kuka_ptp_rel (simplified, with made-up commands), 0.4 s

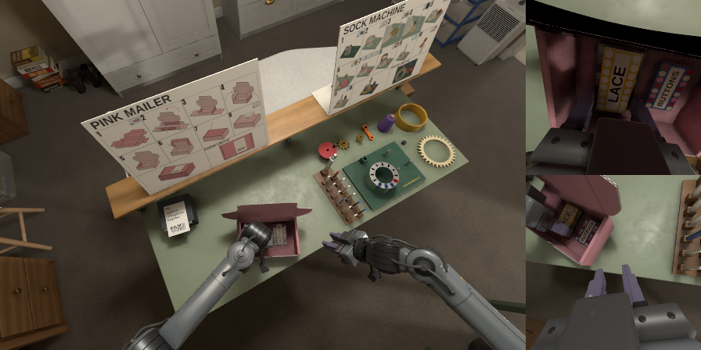R joints -17 52 -23 114 -40 -26 46, 310 -221 135, 28 43 -86, 70 -70 -13, 30. L joints -3 2 -40 83 4 -79 39, 313 16 30, 0 0 -100, 5 -100 0, 60. Torso joints 716. Base. Head 0 68. Camera 217 0 944, 37 0 -93, 0 -100 0

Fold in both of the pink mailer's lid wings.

R: PTP_REL {A1 6.89, A2 0.76, A3 -1.19, A4 -4.18, A5 -7.76, A6 8.87, A7 -4.10}
L: PTP_REL {A1 -5.64, A2 3.74, A3 1.95, A4 17.97, A5 -1.28, A6 -7.31, A7 -3.40}
L: GRIP(42.0)
